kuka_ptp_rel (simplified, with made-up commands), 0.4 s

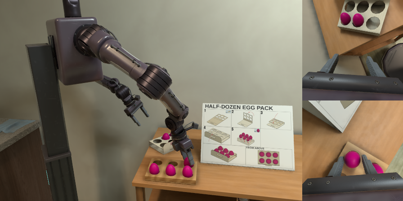R joints 38 61 -82 93 -36 -37 110, 420 -339 53, 26 -14 -95, -11 -99 12, 48. L joints 17 48 -66 111 -15 -47 17, 403 85 119, 46 -26 -85, -87 -33 -37, 74. Torso joints 919. Base. Camera -199 -1147 677, 45 84 -31, 87 -49 -5

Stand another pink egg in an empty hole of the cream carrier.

R: PTP_REL {A1 -0.06, A2 -0.03, A3 0.03, A4 -0.06, A5 -0.05, A6 0.10, A7 0.02}
R: GRIP(43.7)
